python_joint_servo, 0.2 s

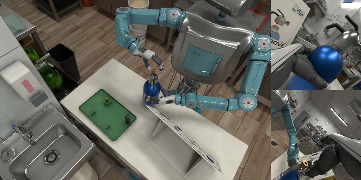R joints 62 77 -47 115 143 -53 -57, 399 -200 300, 11 56 -82, 16 80 57, 71, tips 16 4 125, 23 89 125, 6 89 125. L joints 57 15 -82 89 37 -2 102, 427 -185 137, -33 -94 -12, -94 33 1, 94, tips 15 10 124, 21 -100 125, 5 -99 127. Torso joints 349. Camera 1001 -14 1030, -50 -24 -83, -46 89 2
right.servo_j([1.090, 1.346, -0.814, 2.015, 2.501, -0.920, -0.993])
right.gripper.move(0.071)
right.move_thumb(0.016, 0.004, 0.125)
right.move_index(0.023, 0.089, 0.125)
right.move_middle(0.006, 0.089, 0.125)
left.servo_j([0.989, 0.260, -1.439, 1.548, 0.643, -0.037, 1.785])
left.gripper.move(0.094)
left.move_thumb(0.015, 0.010, 0.124)
left.move_index(0.021, -0.100, 0.125)
left.move_middle(0.005, -0.099, 0.127)
torso.move(0.349)

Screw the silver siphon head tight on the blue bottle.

right.servo_j([1.180, 1.150, -0.810, 1.747, 2.490, -1.203, -1.050])
right.gripper.move(0.070)
right.move_thumb(0.015, 0.005, 0.125)
right.move_index(0.023, 0.090, 0.125)
left.servo_j([0.985, 0.260, -1.436, 1.548, 0.639, -0.036, 1.782])
left.gripper.move(0.079)
left.move_thumb(0.014, -0.028, 0.127)
left.move_index(0.020, -0.079, 0.128)
left.move_middle(0.006, -0.081, 0.126)
